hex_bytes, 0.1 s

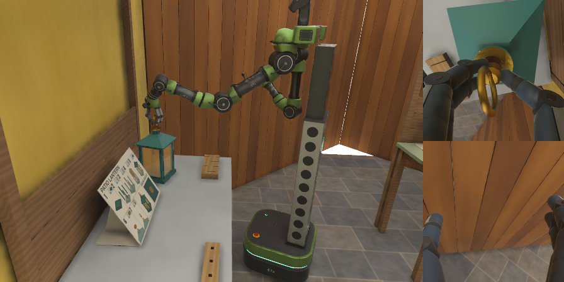R 233 477 2354, -37 37 85, 80 -33 50, 126, tips 0 -75 146, 12 74 147, -12 74 147. L -306 540 1597, 7 100 -5, -87 9 48, 13, tips 0 15 144, 12 -14 146, -12 -15 146. Base. Camera 875, 1 37 93, 100 -2 0

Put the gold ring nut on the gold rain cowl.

8008008008008008000008008008008008008008008008008007FF810800800800FFF800800800800800800800800800800800800
